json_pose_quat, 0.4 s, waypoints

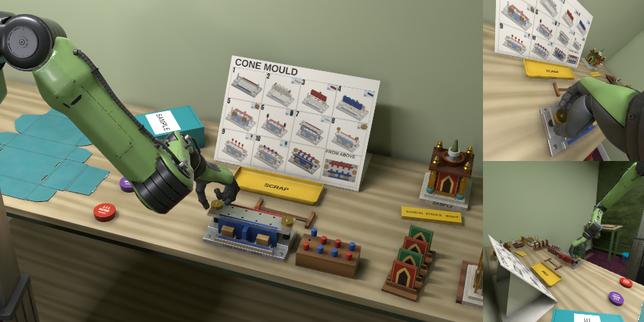R 313 -461 84, 1 -2 -100, 52 -85 2, 36, tips 15 21 124, 24 72 125, 6 72 125, -10 40 66. Base. Camera -1065 -649 1180, 82 7 -57, 10 -100 1
{"arm": {"position": [0.313, -0.461, 0.084], "rotation": [0.009, 0.963, 0.270, 0.005], "gripper": 0.036, "thumb": [0.015, 0.021, 0.124], "index": [0.024, 0.072, 0.125], "middle": [0.006, 0.072, 0.125], "ring": [-0.010, 0.040, 0.066]}, "base": [0.000, 0.000, 0.000]}

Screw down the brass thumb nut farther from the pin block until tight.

{"arm": {"position": [0.312, -0.461, 0.082], "rotation": [0.012, 0.945, 0.327, 0.008], "ring": [-0.010, 0.041, 0.066]}}
